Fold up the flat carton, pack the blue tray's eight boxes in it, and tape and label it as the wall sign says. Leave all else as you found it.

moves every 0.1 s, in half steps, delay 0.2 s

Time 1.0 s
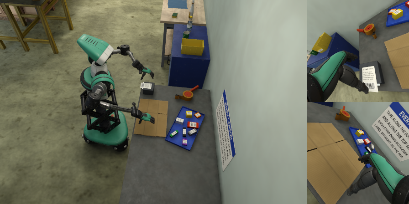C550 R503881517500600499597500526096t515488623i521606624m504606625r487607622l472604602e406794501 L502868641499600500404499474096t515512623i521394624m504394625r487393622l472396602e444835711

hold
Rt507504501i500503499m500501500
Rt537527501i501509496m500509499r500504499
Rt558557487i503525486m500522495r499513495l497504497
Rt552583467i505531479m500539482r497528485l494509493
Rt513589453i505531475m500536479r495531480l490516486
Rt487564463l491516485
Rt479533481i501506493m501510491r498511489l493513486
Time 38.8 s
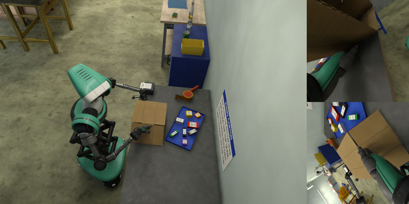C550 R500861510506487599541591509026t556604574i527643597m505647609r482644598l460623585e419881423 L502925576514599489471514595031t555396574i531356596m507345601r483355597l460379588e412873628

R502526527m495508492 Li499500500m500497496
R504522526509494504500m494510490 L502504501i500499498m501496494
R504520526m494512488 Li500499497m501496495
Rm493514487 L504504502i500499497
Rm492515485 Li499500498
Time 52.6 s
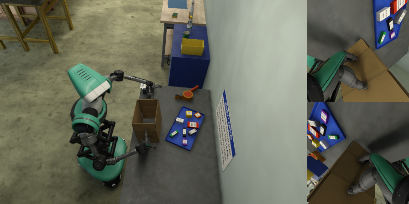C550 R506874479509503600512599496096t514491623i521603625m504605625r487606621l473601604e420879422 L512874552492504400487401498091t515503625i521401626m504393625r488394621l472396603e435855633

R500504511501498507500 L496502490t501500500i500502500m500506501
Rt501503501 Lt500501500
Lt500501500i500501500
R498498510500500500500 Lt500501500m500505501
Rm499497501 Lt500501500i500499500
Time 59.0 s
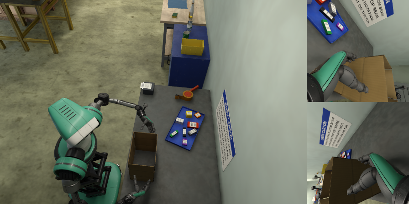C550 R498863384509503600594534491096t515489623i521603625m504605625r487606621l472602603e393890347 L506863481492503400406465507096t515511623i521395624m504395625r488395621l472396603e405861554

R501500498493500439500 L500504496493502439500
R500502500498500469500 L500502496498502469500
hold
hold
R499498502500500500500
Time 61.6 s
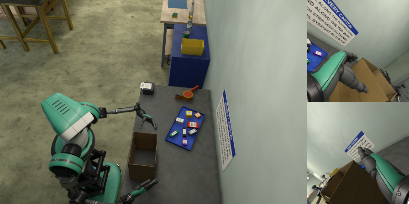C550 R498847384509503600599488491030t556604574i527644597m504654602r482646597l461622586e392878356 L506847482493502400401510508096t515511623i521395624m504395625r488395621l472396603e404870532

R499456502r500501498e498452499 L500456500e500460489
R500460500t501499500e498454499 L500460500e500460489
R500460500e497454501 L500462500e500460489
R500458500t500500501e499452502 L500458500e500460489
R500458500r500503497e499452502 L500458500e500458489
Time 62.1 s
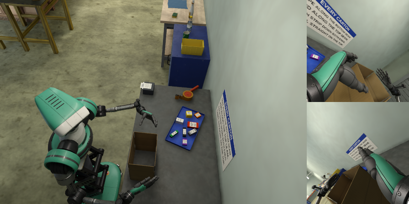C550 R498836384509503600599489491030t556604574i527644597m504654602r483643600l460623585e392866357 L506837482493502400401510508096t515511623i521395624m504395625r488395621l472396603e404859529

R500458500e500452500 L501456498e501458487
R500458500e498452499 L501458498e501460487
R500458500r500502497e498452499 L500458500e501460487
R502464501r500501499e499454502 L500466500e500460485
R502476501502500501500r500499500e498458504 L500474500e500466485
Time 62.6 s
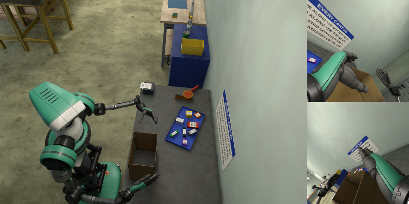C550 R498824384509503600599489491030t555604575i527644597m504654602r482645597l460623585e392854357 L506825482493503400401510508096t515511623i521395624m504395625r488395621l472396603e404849526

R500488500e497476503 Le500482485
Rr500499501e499492502
hold
hold
hold
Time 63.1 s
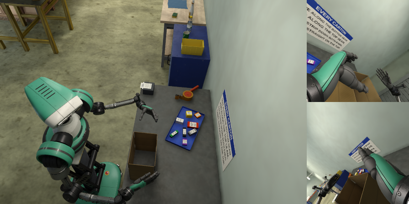C550 R498821384509502600599489491030t555604575i527644597m504654602r482645597l460623585e391848357 L506822482493503400401510507096t515511623i521395624m504395625r488395621l472396603e404845523

R500498500
B499500494
B495502480
B491503462
B487505446
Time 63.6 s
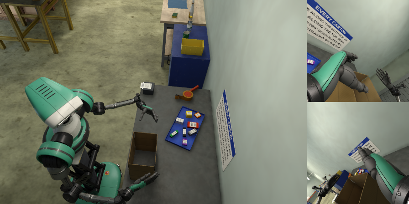C550 R497821382511502599599489489030t555604575i527644597m504654602r482645597l460623585e389848357 L507822479491503400401510510096t515511623i521395624m504395625r488395621l472396603e406845523

B485506436
B484506431
B485506433
B486505441
B489504454
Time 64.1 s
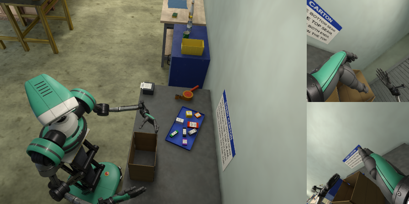C550 R474821361532502595594489468030t555604575i527644597m504654602r482645597l460623585e365848361 L505821455469503405405511531096t515511623i521395624m504395625r488395621l472396603e417845519

B494502472
hold
hold
hold
hold
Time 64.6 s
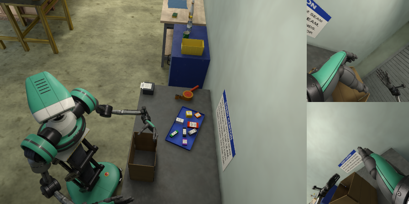C550 R465821355541502591591489460030t555604575i527644597m504654602r482645597l460623585e355848364 L504821445461503408409511539096t515511623i521395624m504395625r488395621l472396603e421845517

hold
hold
hold
hold
R502502501496496498500 L502500501502502496500
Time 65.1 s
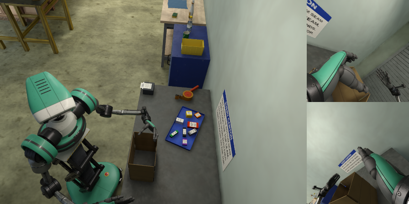C550 R465821355541502591591489460030t555604575i527644597m504654602r482645597l460623585e355848364 L504821445461503408409511539096t515511623i521395624m504395625r488395621l472396603e421845517

R504506502490492498500 L501500503502504490500t500505498i500495498m500494498r500495498l500496497
R509510504483486495500 L500502504506506481500t500511495i500489494m500489495r500489495l500490493
R512514507474482494500 L502502505507508473500t500515492i500483490m500487492r500488493l500486489
R514516508471478492500 L504504506509510467500t499517490i500482488m500486490r500487491l498483485
R514518508469476491500 L506502507510510465500t498515489i500484488m500487490r500487490
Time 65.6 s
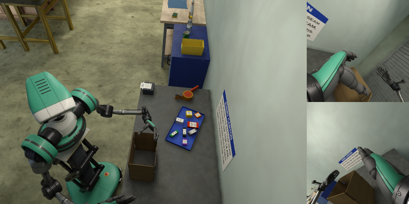C550 R466823355533511594594482470030t555604575i527644597m504654602r482645597l460623585e359847360 L504822446458511410412520543096t515521619i521386620m504386621r488385617l472388597e424844516

R514518508467476491500 L503504508511510463500t500510492m500488491
R513518510466476492500 L501504507511510463500t501505495i500496495r500491493l499496495
R512518512466476492500 L501504507510512465500t501502497i500499498
R513516510467478491500 L501502507510512465500
R515516511467478491500 L501502507511512463500
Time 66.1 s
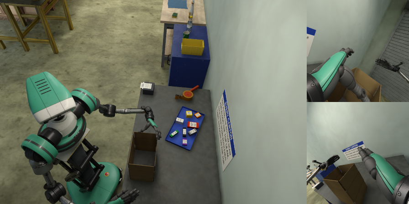C550 R469829358514536592595470497030t555604575i527644597m504654602r482645597l460623585e369840353 L505824448457532416426541554096t515536608i521371607m504370609r487370605l470376585e430841516

R515518511467476491500 L501504507511510463500
R514518512468476493500 L501504507510510465500
R512518512468476493500 L501504507510512465500
R512518514467476491500 L501502509511512463500
R512518512467476491500 L501502509511510463500
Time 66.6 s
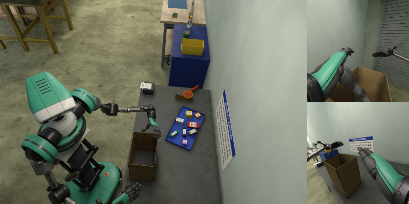C550 R472835361498562578589466529030t555604575i527644597m504654602r482645597l460623585e378833349 L506826450463555425451557566096t515536607i521370607m504370609r487369604l470376585e435838516

R514518514467476491500 L500504506508510464500
R512518514467476491500 L500504506508512464500
R512518514469476491500 L499506508510512465500
R512518514469478491500 L499504508510510465500
R513518516467478491500 L500504506510510465500
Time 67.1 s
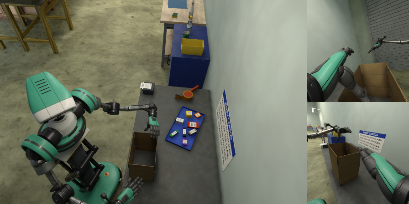C550 R475841363489582556577471556030t555604575i527644597m504654602r482645597l460623585e386827348 L506828452476571434477562575096t515536607i521370607m504370609r487369604l470376585e437835517

R511520515467476491500 L500506506510510465500
R511520515467476491500 L499514508510510465500
R512520514467476491500 L499526508509510467500
R511520515469476491500 L500546506508508475500
R511520515469476491500 L499558502504506484500
